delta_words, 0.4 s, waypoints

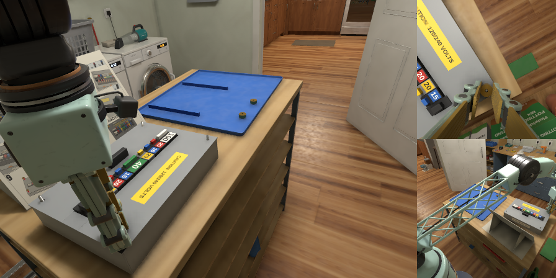R -181 332 252, 0 100 0, 39 0 -92, 24. Base. Camera 1312, -5 55 83, 100 9 0

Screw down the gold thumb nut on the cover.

R right 0 cw 12 close 24
